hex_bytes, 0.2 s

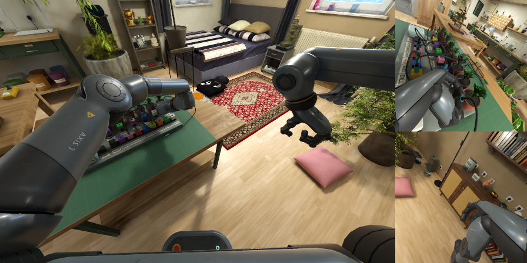R 328 334 270, 1 100 0, 84 -1 -55, 28, tips 17 16 107, 27 77 109, 6 44 74, -13 41 66. L -196 446 625, -24 49 84, 89 -23 39, 0, tips 12 -37 106, 25 -54 109, 6 -45 63, -14 -43 56. Base. Head -1 47. Camera 527, 0 74 68, 100 0 0

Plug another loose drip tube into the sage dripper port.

800800800800800800B5080080080080080080080080080080080080084380F7D0800800800FFF7FF84182F80D7CD840800800800800800800800800800800800
